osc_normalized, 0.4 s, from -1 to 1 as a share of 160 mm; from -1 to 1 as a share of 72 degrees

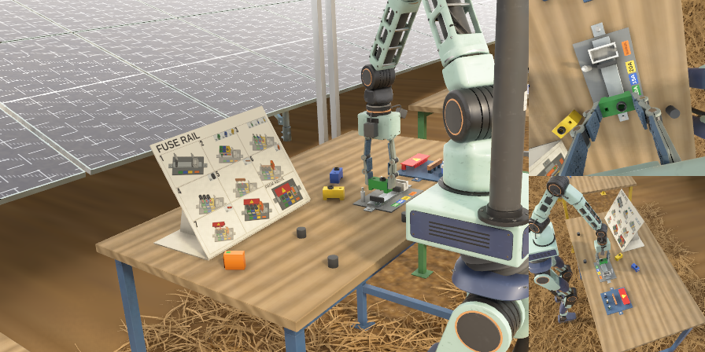R 384 -203 921, 0 1 -100, -100 -1 0, 57. Base. Camera -459 1144 1491, 65 -69 -32, -74 -66 -8

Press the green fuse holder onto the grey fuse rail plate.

[0.000, 0.009, -0.147, 0.000, 0.000, 0.000, 0.31, 0.000, 0.000, 0.000]
